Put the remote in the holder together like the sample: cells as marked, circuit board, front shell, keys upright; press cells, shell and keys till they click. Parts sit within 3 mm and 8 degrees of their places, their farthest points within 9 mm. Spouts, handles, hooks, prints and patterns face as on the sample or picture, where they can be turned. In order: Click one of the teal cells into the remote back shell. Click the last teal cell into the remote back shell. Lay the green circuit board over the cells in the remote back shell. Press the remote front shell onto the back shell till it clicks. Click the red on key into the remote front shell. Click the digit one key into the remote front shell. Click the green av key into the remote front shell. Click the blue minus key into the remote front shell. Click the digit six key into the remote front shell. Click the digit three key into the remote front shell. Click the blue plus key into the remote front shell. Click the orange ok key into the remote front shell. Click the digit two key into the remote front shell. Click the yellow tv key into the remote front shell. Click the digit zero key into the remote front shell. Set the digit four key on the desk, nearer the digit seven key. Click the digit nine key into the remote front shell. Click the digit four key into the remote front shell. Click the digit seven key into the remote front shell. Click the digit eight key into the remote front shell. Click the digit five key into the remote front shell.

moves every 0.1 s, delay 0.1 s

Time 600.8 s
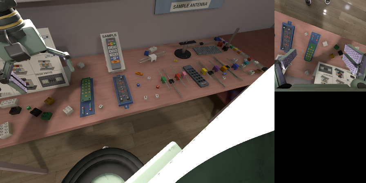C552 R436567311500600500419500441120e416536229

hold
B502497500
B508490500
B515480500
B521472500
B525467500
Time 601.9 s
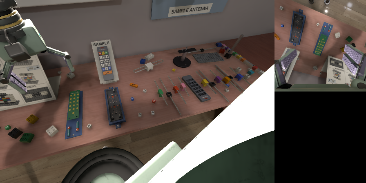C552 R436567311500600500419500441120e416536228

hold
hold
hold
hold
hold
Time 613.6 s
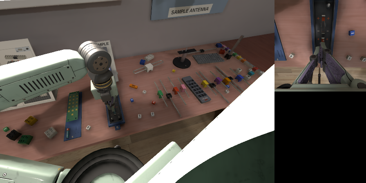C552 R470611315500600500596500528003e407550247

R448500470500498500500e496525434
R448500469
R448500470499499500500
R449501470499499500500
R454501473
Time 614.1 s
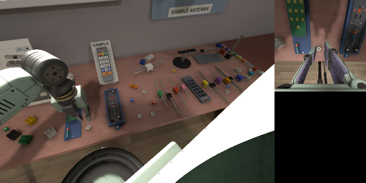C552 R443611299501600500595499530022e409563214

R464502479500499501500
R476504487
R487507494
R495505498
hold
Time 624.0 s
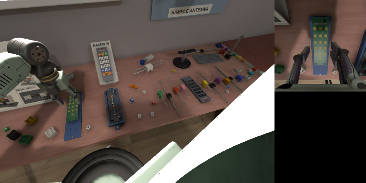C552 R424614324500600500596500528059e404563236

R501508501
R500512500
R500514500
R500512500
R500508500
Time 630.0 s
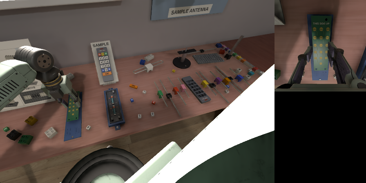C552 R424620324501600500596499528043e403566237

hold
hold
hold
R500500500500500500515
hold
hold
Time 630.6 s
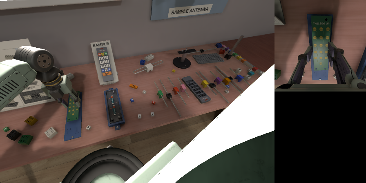C552 R425620324501600500596499528044e404566236

hold
hold
hold
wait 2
R500498500
R500493500
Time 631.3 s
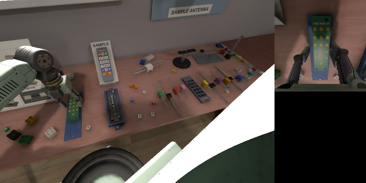C552 R425620324501600500596499528058e404566236

R500488500
R500486500
R500488500
R500493500
hold
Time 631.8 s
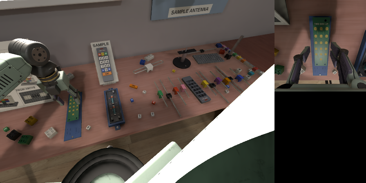C552 R425614324500600500596499528058e404563237

hold
R501500500
R502500500
R502500501
hold
hold
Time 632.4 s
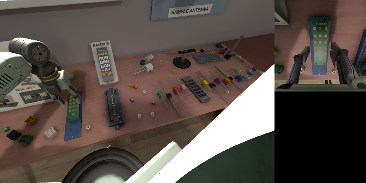C552 R425614325501600500596499528058e404563237

hold
R500504499
R500508500
R500512500
R500514500
R500512500
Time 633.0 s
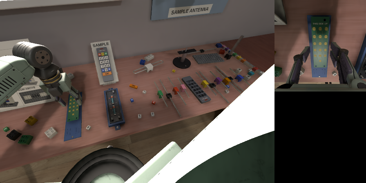C552 R425618324501600500596499528058e404565237

R500508500
hold
hold
R500500500500500501485
hold
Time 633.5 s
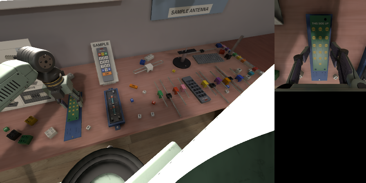C552 R425621324500600500596500528056e404566237

hold
hold
hold
hold
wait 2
R500494500
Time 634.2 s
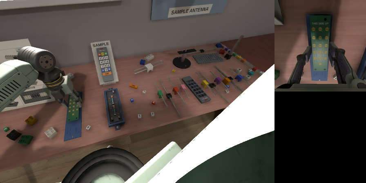C552 R425621324500600500596500528047e404565237

R503488500
R516486500
R533488500
R549493501
R560497501
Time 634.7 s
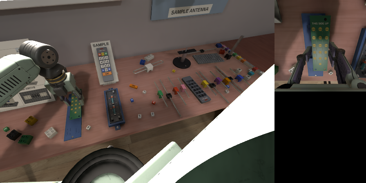C552 R435615325499600500596501528047e404561241

R563500501
R562500501
R557500501e505492536
R547501500
R531503500
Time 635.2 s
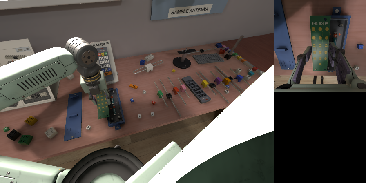C552 R468615325499600500596501528047e407555259

R518505500
R507503500
R502501500
hold
hold
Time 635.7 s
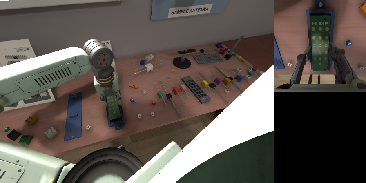C552 R473616325500600500596500528047e408554262

R500502501
R500504501
R500505501
R500505500
R500505500
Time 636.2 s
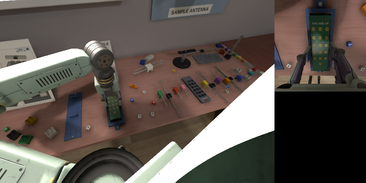C552 R473618325500600500596500528047e408555263

R500504500
R500502500
hold
hold
R500500500500500500510
hold
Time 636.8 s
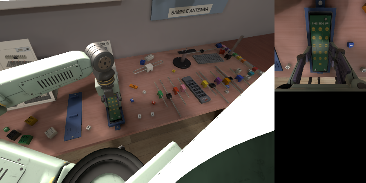C552 R473619325500600500596500528049e408556263

hold
hold
hold
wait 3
R500494500
R501487501
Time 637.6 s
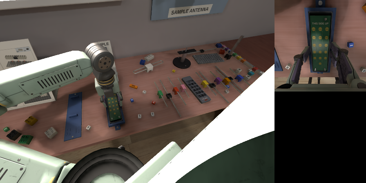C552 R473619325500600500596500528057e408555263

R510481503
R523480506499500500511
R541487510499499500500e516492542
R555495514e521503559
R562500516500499500500e529501563
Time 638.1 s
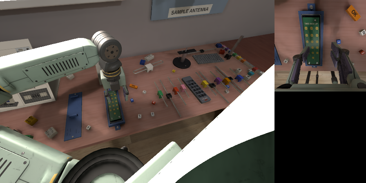C552 R488611330500600499596501529069e414551279

R564500517e536496561
R562500516501499500500e539506559
R562500515501499499500e543507554
R564501516500499499500e550500549
R563500516e553495542
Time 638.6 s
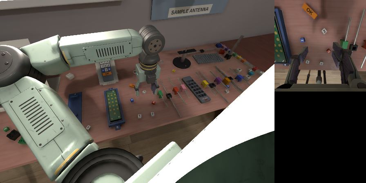C552 R519611337500600499595501530069e437552309

R563500516501499499500
R562500516
R564500517501499499500
R562500517
R561500517501499499500
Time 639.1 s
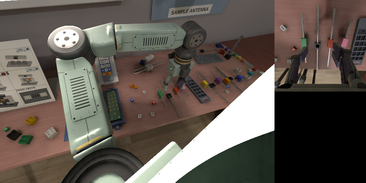C552 R555611347499600499595501532068e468550326

R561500516501499499500
R554501514
R544502512501499499500
R528505509
R513508506
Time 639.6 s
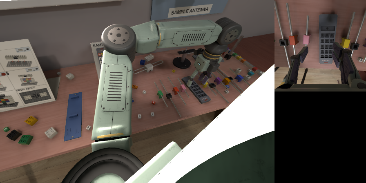C552 R581612353500600499594500533069e494553330

R504507504
hold
hold
R499500500500500500500
hold
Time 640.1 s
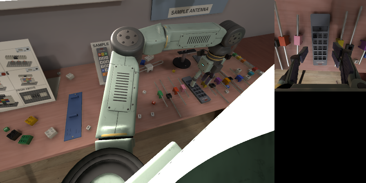C552 R582614354500600500594500533069e495554331

hold
R500505500500500500497
R500511500
R500519501
R500522501
R500518500
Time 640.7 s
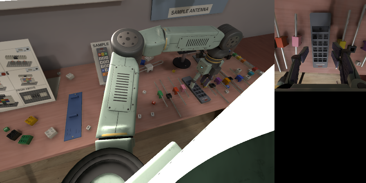C552 R582621354500600500594500533066e495557332

R500510500
R500504500
hold
hold
R500500500500500500482
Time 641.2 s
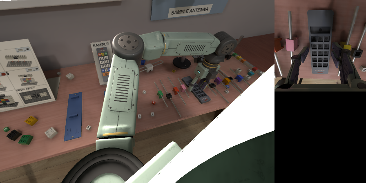C552 R582624354500600500594500533066e495558332

hold
hold
hold
hold
hold
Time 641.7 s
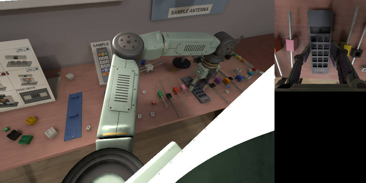C552 R582624354500600500594500533056e495558332

hold
hold
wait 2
R500494500
R499486500e499497499
R498473500500501500500
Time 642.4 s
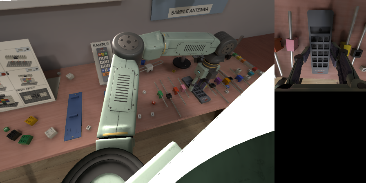C552 R582621354500600500594500533056e494557332

R494465499500505500500
R477471494500520500500
R458487489500535500500
R447497487500543500500
R447500487499544501500
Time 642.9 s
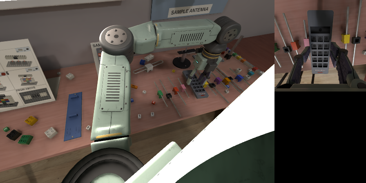C552 R570610351501600501600499498056e479553329

R447501486499545501500
R445501486499546501500
R446500486500545501500e449517486
R446501486499545501500
R445501486499545501500
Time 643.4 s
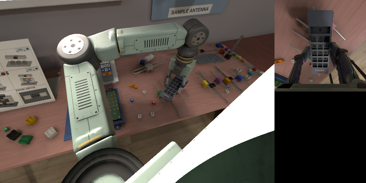C552 R542610343500600501567500426056e451560322

R446500486499545501500
R446500486500546500500e453504467
R445501486500546500500e453501461
R446500486499545501500e457498458
R447500486499545501500e461497455
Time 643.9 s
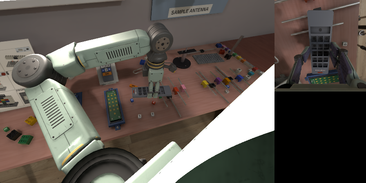C552 R513610336501600501491501400056e427564304

R446500486500545501500e462500451
R447501486500544501500e466498448
R447501487499545501500e471498447
R449500487499543501500e475502448
R455503488500538500500e482505454
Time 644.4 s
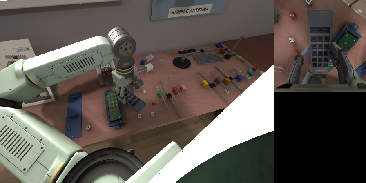C552 R485610329500600500420500439056e409564277

R464507491500530500500e487502461
R480511495500517501500e494500478
R493512499500506501500e498501493
R500508500
R501503500
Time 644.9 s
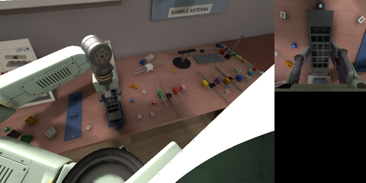C552 R473615325500600500404500471056e406566265

R501500500500500500500
R500500500
hold
hold
R500502500
R501504500
